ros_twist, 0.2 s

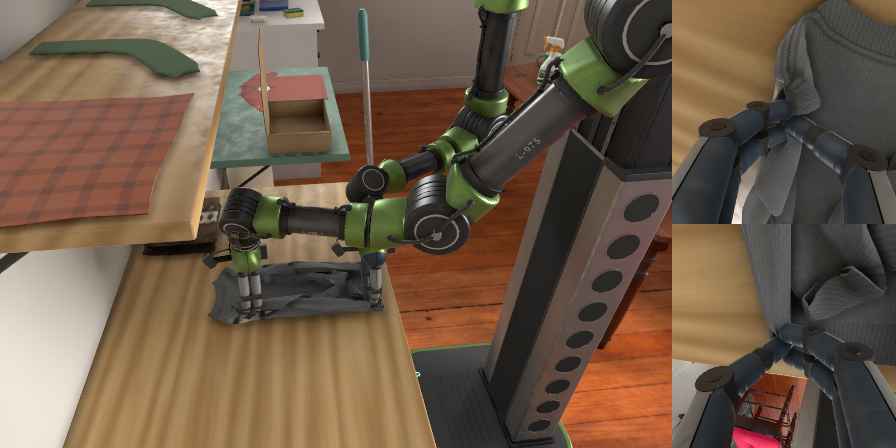R 352 60 26, 0 30 -95, -1 -95 -30, 0, tips 0 -4 145, 12 5 146, -12 5 146. L 610 58 30, 0 31 -95, 14 -94 -31, 0, tips 0 11 144, 12 -2 146, -12 -2 147. Base. Camera 503 767 784, -8 -78 -61, -99 11 -1

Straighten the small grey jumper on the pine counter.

right_twist: {linear: {x: 0.002, y: 0.014, z: -0.001}, angular: {x: -0.02, y: 0.00, z: 0.00}}
right_gripper: {position: 0.000}
right_thumb: {thumb_x: 0.000, thumb_y: 0.000, thumb_z: 0.000}
right_index: {index_x: 0.000, index_y: 0.000, index_z: 0.000}
right_middle: {middle_x: 0.000, middle_y: 0.000, middle_z: 0.000}
left_twist: {linear: {x: -0.002, y: 0.017, z: -0.002}, angular: {x: -0.04, y: 0.06, z: -0.05}}
left_gripper: {position: 0.000}
left_thumb: {thumb_x: 0.000, thumb_y: 0.000, thumb_z: 0.000}
left_index: {index_x: 0.000, index_y: 0.000, index_z: 0.000}
left_middle: {middle_x: 0.000, middle_y: 0.000, middle_z: 0.000}
cmd_vel: {linear: {x: 0.000, y: 0.000}, angular: {z: 0.00}}
